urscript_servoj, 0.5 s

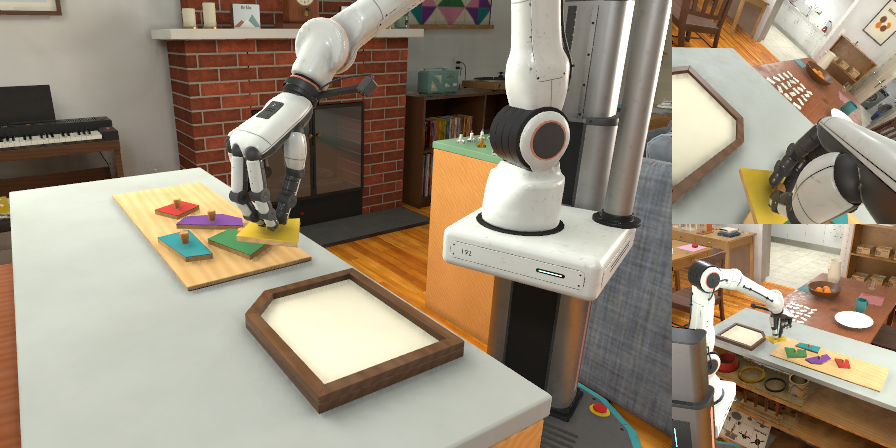R joints 37 -1 123 27 31 -62, 519 -246 97, 1 -2 -100, 98 -17 1, 4, tips 22 51 176, 34 76 178, 8 78 178, -14 61 80, -31 59 72. Torso joints 400. Camera 1090 338 369, -74 -59 -34, -62 78 -1
servoj([0.6390, -0.0131, 2.1517, 0.4722, 0.5491, -1.0850])
rq_move(247)
set_thumb([0.022, 0.051, 0.176])
set_index([0.034, 0.076, 0.178])
set_middle([0.008, 0.078, 0.178])
set_ring([-0.014, 0.061, 0.080])
set_little([-0.031, 0.059, 0.072])
set_torso([0.400])

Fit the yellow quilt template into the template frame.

servoj([0.4464, -0.0391, 2.1891, 0.5641, 0.6376, -1.3173])
rq_move(255)
set_thumb([0.022, 0.060, 0.173])
set_index([0.033, 0.072, 0.177])
set_middle([0.008, 0.073, 0.176])
set_ring([-0.014, 0.061, 0.079])
set_little([-0.030, 0.059, 0.072])
